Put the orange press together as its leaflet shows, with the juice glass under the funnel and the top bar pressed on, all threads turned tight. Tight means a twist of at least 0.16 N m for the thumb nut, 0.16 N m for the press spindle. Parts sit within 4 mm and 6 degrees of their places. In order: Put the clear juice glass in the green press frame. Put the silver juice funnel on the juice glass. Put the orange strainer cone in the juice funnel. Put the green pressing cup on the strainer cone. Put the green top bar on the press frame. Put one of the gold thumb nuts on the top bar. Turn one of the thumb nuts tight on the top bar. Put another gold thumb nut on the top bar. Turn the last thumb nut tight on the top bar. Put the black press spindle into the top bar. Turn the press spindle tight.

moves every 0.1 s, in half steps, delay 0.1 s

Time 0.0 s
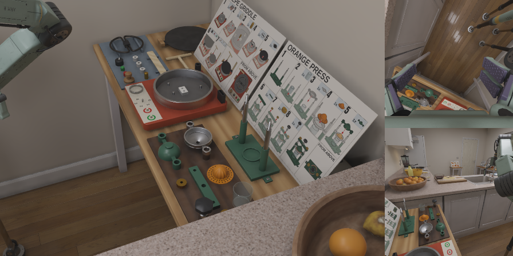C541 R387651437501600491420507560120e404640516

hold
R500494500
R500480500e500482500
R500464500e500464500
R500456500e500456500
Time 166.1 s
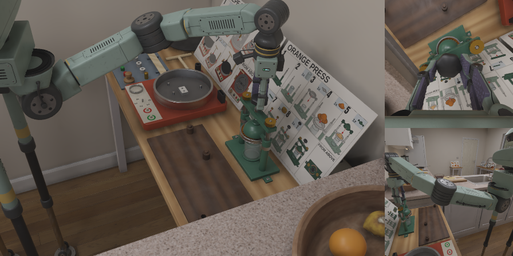C541 R551679486500600500515500599046e474648522

hold
R500500502500502500500
hold
R500500502500494500513
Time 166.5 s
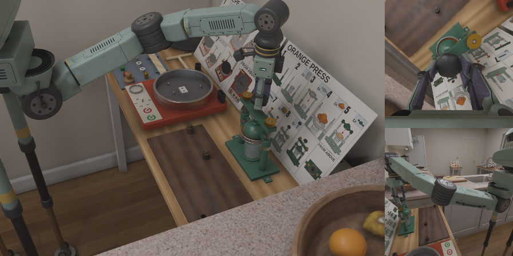C541 R551679486500600500529500596046e474648522

R500500500500466500500
R500500500500436500500
R500500500500412500500
R500500500500398500500
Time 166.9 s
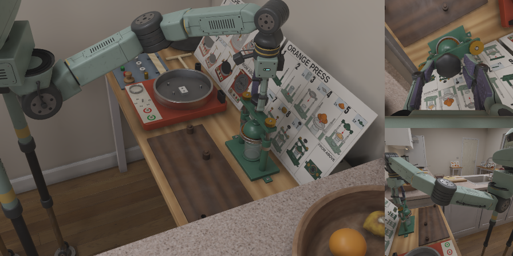C541 R551679486500600500497500600059e474648522

R500500498500392502500
R500500498500394502500
R500500500500396500500
R500498502500394500500
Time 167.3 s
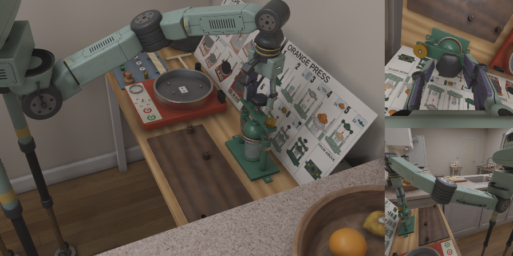C541 R551679486500600500426500567059e474647522

R500498500500394500500
R500500500502394500500
R500502500500392500500
R500500500500392500500
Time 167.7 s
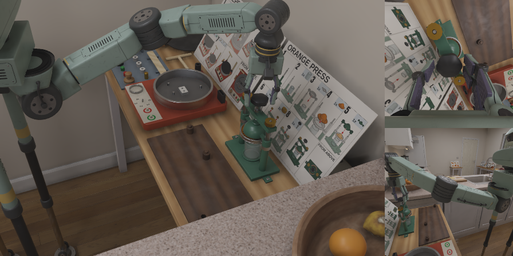C541 R551679486500600500400500495059e473645522

R500500500500394500500
R500500498500396500500
R500500500500394500500
R500500502500392500500
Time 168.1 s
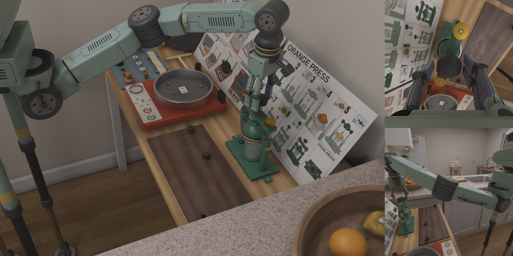C541 R551679486500600500434500425059e472643522

R500500500500394500500
R500498500502394500500
R500498500500394500500
R500500500500394500500
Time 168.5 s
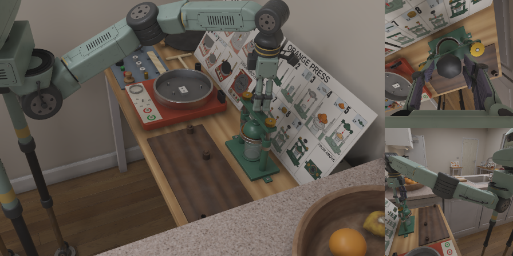C541 R551679486500600500508500400059e472641522

R500502500500392500500
R500500500500394500500
R500500500500394500500
R500500500500394500500
